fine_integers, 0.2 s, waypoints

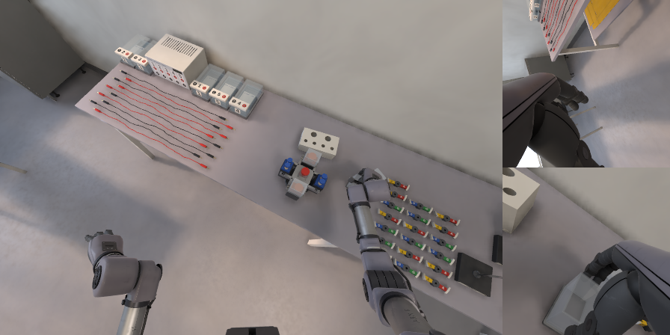R 467 -504 49, 0 -1 -100, 79 -61 1, 60, tips 15 9 124, 24 84 125, 5 84 125, -11 40 66, -27 38 59. L 189 449 262, -34 69 -63, -94 -21 27, 96, tips 15 12 123, 26 -105 124, 5 -106 125, -16 -106 122, -40 -102 103. Base. Camera 216 -2 917, 36 -1 -93, -3 -100 0
46737,-50450,4894,28134,13827,-14,6033,1470,879,12437,2389,8428,12542,500,8395,12541,-1132,4018,6586,-2712,3797,5930,18890,44856,26159,-19165,17395,11383,9600,1503,1201,12308,2592,-10545,12443,500,-10622,12529,-1612,-10635,12168,-3973,-10203,10318,0,0,0

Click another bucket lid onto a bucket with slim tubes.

46713,-50471,4907,28253,13726,44,5246,1470,1279,12437,2389,7928,12542,500,7895,12541,-1142,3959,6574,-2729,3783,5885,18891,44863,26192,-19197,17424,11341,9600,1500,1198,12308,2592,-10543,12443,500,-10620,12530,-1612,-10635,12168,-3973,-10203,10318,-13,6,1
